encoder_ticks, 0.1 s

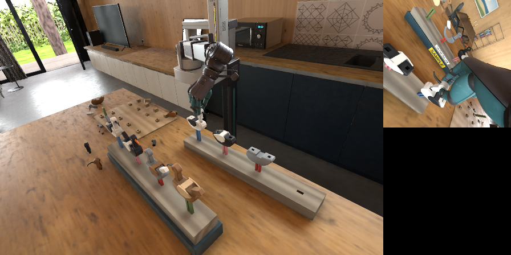R joints -53 100 252 -37 -87 46, 593 537 1132, -2 -27 -96, 100 -1 -2, 14, tips 16 31 122, 23 61 123, 7 59 123, -8 29 66, -17 31 58. Torso joints 709. Base. Camera 1149 1048 1541, -59 -60 -54, -66 74 -11
1448,3182,252,1631,1054,2569,14,16,31,122,23,61,123,7,59,123,-8,29,66,-17,31,58,709,0,0,2048

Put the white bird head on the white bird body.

1450,3182,252,1637,1055,2569,0,15,40,119,23,59,122,6,52,120,-9,30,64,-16,31,60,709,0,0,2048
